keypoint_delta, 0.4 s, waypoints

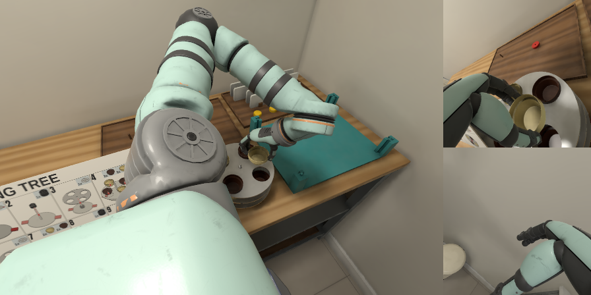R 575 230 -424, 0 100 0, 92 0 39, 81, tips 13 -10 103, 18 89 104, 3 90 105. L 91 444 363, 1 100 2, 89 0 -46, 51, tips 13 -7 105, 17 -72 105, 3 -70 105. Base. Head 67 48. Camera 613, -2 75 66, 100 2 0

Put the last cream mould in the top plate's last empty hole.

R500500500 L512525478486501505510501488t500494500i500504500m500503499 B500500500
